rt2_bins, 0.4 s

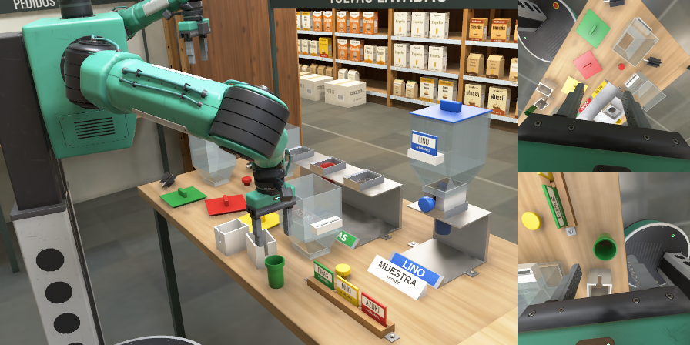R 407 -270 137, 0 1 -100, -96 -26 0, 72. L 383 357 487, 0 0 -100, 72 69 0, 60. Base. Camera 106 -1285 710, 25 90 -36, 95 -29 -8

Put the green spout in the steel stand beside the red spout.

0 127 126 109 128 128 128 87 128 128 128 128 128 128 117 128 128 128
